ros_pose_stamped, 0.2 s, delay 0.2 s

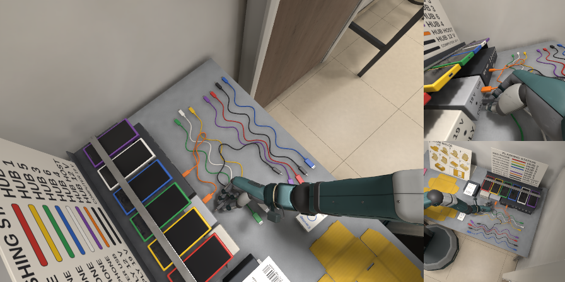R 550 498 39, 5 82 -57, 99 -13 -11, 0, tips 13 35 125, 17 56 126, 7 45 65. Base. Camera 528 513 719, 27 -16 -95, -63 -78 -5
pose: {position: {x: 0.5498, y: 0.4976, z: 0.0394}, orientation: {x: -0.683, y: -0.564, z: -0.315, w: 0.341}}
gripper: {position: 0.0002}
thumb: {thumb_x: 0.0134, thumb_y: 0.0354, thumb_z: 0.1252}
index: {index_x: 0.0165, index_y: 0.0564, index_z: 0.1264}
middle: {middle_x: 0.0068, middle_y: 0.0448, middle_z: 0.0646}
base: {forward: 0.0000, left: 0.0000, turn_left: 0.000}

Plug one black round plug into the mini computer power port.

pose: {position: {x: 0.5506, y: 0.5071, z: 0.0373}, orientation: {x: -0.668, y: -0.594, z: -0.315, w: 0.319}}
gripper: {position: 0.0000}
thumb: {thumb_x: 0.0145, thumb_y: 0.0447, thumb_z: 0.1227}
index: {index_x: 0.0171, index_y: 0.0476, index_z: 0.1232}
middle: {middle_x: 0.0068, middle_y: 0.0448, middle_z: 0.0647}
base: {forward: -0.0001, left: 0.0000, turn_left: 0.001}
